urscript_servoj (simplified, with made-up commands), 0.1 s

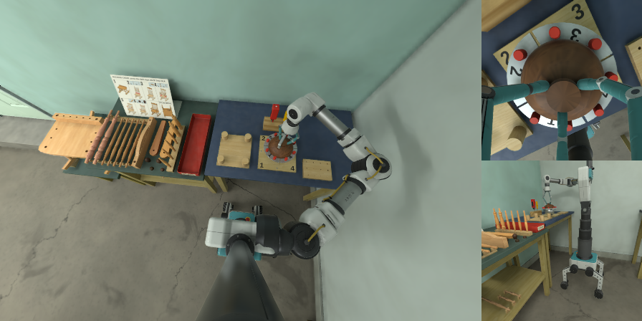R joints 97 49 -88 95 -86 95 17, 530 -198 1005, -1 0 -100, -87 -49 1, 46, tips 0 -27 199, 26 16 200, -26 16 200. Torso joints 354. Base. Camera 64 -2 1853, 36 4 -93, 11 -99 0
servoj([1.6923, 0.8523, -1.5441, 1.6534, -1.5094, 1.6653, 0.2923])
rq_move(188)
set_thumb([0.000, -0.027, 0.199])
set_index([0.026, 0.016, 0.200])
set_middle([-0.026, 0.016, 0.200])
set_torso([0.354])
set_base([0.000, 0.000, 0.0000])

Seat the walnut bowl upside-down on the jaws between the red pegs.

servoj([1.6979, 0.8517, -1.5408, 1.6529, -1.5049, 1.6714, 0.2927])
rq_move(184)
set_thumb([0.000, -0.029, 0.198])
set_index([0.028, 0.017, 0.199])
set_middle([-0.027, 0.017, 0.199])
